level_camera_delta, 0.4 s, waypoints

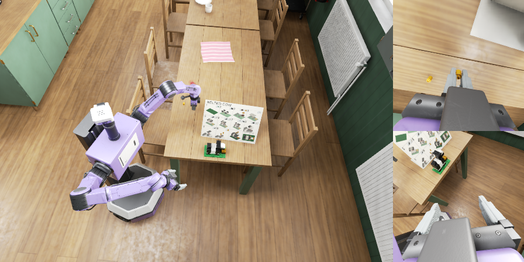R -48 1340 552, 51 76 40, 61 0 -79, 94. L 42 1592 1260, 1 100 1, -6 1 -100, 14. Base. Camera 2431, 3 84 55, 100 -4 0

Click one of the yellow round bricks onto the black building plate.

R500500500500500500500 L478464382499500501486 B500500500
